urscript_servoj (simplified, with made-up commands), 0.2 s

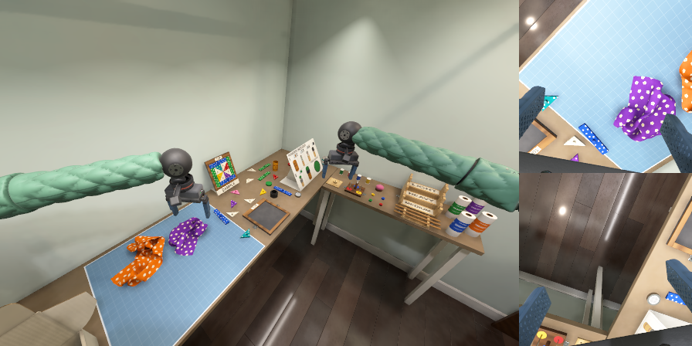R joints 83 47 -82 93 85 -94 46, 849 -282 1190, 0 0 -100, 0 100 0, 110. L joints 79 68 -80 132 86 -92 64, 569 299 1179, 0 0 -100, 0 100 0, 110. Torso joints 866. Base. Camera 153 11 1644, 83 8 -55, 10 -100 0
right: servoj([1.4549, 0.8233, -1.4235, 1.6284, 1.4906, -1.6334, 0.7965])
right: rq_move(0)
left: servoj([1.3745, 1.1828, -1.4018, 2.3067, 1.5023, -1.6074, 1.1170])
left: rq_move(0)
set_torso([0.866])
set_base([0.000, 0.000, 0.0000])

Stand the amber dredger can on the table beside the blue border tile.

right: servoj([1.4553, 0.8239, -1.4232, 1.6296, 1.4909, -1.6338, 0.7970])
left: servoj([1.3750, 1.1835, -1.4014, 2.3078, 1.5027, -1.6079, 1.1174])
set_base([0.010, -0.007, 0.0034])
